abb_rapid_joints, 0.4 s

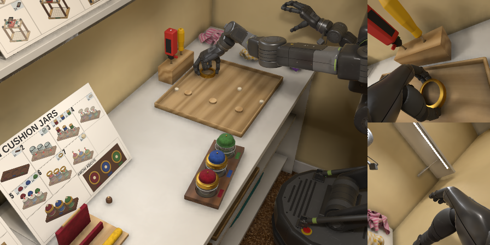R joints -19 10 16 141 3 -18 3, 412 -323 181, 89 -22 -41, 44 9 90, 96, tips 15 -12 123, 21 106 124, 4 106 125, -13 107 122, -28 104 102. L joints 83 -5 -98 42 -130 72 -94, 660 1 20, 0 0 -100, -89 -46 0, 64, tips 15 -8 125, 24 -87 125, 6 -86 125, -10 -42 57, -22 -42 51. Torso joints 263. Base. Camera 43 1491 1025, 34 -70 -63, -90 -44 0
T_ROB_R: MoveAbsJ [-19.5,9.8,16.2,141.3,2.7,-18.0,2.6], vmax, fine, tool0;
T_ROB_R: g_MoveTo 96.0;
T_ROB_R: Set_thumb [14.9,-12.1,123.0];
T_ROB_R: Set_index [21.1,105.7,124.2];
T_ROB_R: Set_middle [4.0,106.4,125.3];
T_ROB_R: Set_ring [-12.5,106.7,121.6];
T_ROB_R: Set_little [-28.2,104.4,102.2];
T_ROB_L: MoveAbsJ [83.5,-5.4,-98.0,41.8,-129.6,71.6,-93.9], vmax, fine, tool0;
T_ROB_L: g_MoveTo 63.9;
T_ROB_L: Set_thumb [15.1,-7.7,124.5];
T_ROB_L: Set_index [24.0,-87.0,125.3];
T_ROB_L: Set_middle [6.2,-86.3,125.1];
T_ROB_L: Set_ring [-10.2,-42.0,56.6];
T_ROB_L: Set_little [-21.7,-41.7,51.3];
Set_torso [263.1];
Set_base [0.0,0.0,0.0];

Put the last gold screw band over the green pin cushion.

T_ROB_R: Set_thumb [14.9,-12.0,123.1];
T_ROB_R: Set_index [21.1,105.6,124.3];
T_ROB_R: Set_ring [-12.6,106.7,121.6];
T_ROB_L: MoveAbsJ [85.3,-4.2,-97.4,44.4,-128.8,73.5,-94.0], vmax, fine, tool0;
T_ROB_L: g_MoveTo 48.9;
T_ROB_L: Set_thumb [16.9,-27.7,122.5];
T_ROB_L: Set_index [22.5,-76.9,124.6];
T_ROB_L: Set_middle [6.0,-75.1,123.2];
T_ROB_L: Set_ring [-10.4,-41.9,56.7];
T_ROB_L: Set_little [-21.1,-40.8,52.0];
Set_base [0.0,-0.1,0.0];
